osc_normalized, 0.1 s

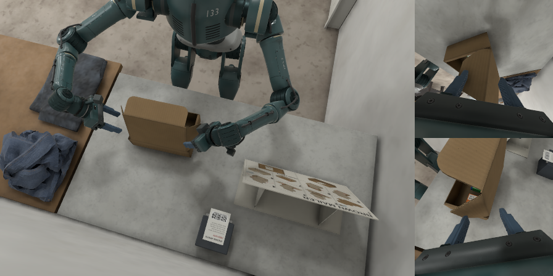R 499 -218 992, -9 59 -80, 86 45 23, 68. L 497 78 992, -10 -60 -80, 85 -46 24, 68. Base. Camera 809 218 1951, -32 -9 -94, -23 97 -2

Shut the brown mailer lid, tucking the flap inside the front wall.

[-0.019, 0.046, -0.016, -0.001, 0.001, -0.004, -0.18, -0.027, -0.047, -0.017, 0.000, 0.000, 0.000, -0.19, 0.000, 0.000, 0.000]
